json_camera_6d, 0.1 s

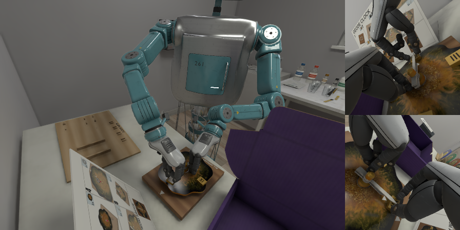R -3 192 508, -6 88 47, 72 36 -59, 4, tips 15 33 125, 16 60 125, 6 43 74. L 67 189 548, -22 94 26, 47 -13 87, 0, tips 9 -49 121, 19 -44 123, 7 -44 68. Base. Camera 1288, 5 -86 -50
{"right": {"position": [-0.003, 0.192, 0.508], "rotation": [0.692, -0.300, 0.656, 0.719, 0.363, -0.593], "gripper": 0.004, "thumb": [0.015, 0.033, 0.125], "index": [0.016, 0.060, 0.125], "middle": [0.006, 0.043, 0.074]}, "left": {"position": [0.067, 0.189, 0.548], "rotation": [-0.854, -0.316, 0.413, 0.470, -0.129, 0.873], "gripper": 0.000, "thumb": [0.009, -0.049, 0.121], "index": [0.019, -0.044, 0.123], "middle": [0.007, -0.044, 0.068]}, "base": [0.000, 0.000, 0.000]}

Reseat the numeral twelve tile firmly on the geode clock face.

{"right": {"position": [-0.004, 0.195, 0.508], "rotation": [0.693, -0.301, 0.655, 0.719, 0.364, -0.592], "gripper": 0.006, "thumb": [0.015, 0.032, 0.125], "index": [0.015, 0.062, 0.126], "middle": [0.006, 0.043, 0.075]}, "left": {"position": [0.070, 0.203, 0.556], "rotation": [-0.857, -0.306, 0.414, 0.473, -0.150, 0.868], "gripper": 0.000, "thumb": [0.015, -0.049, 0.122], "index": [0.019, -0.041, 0.122], "middle": [0.007, -0.043, 0.067]}, "base": [0.000, 0.000, 0.000]}
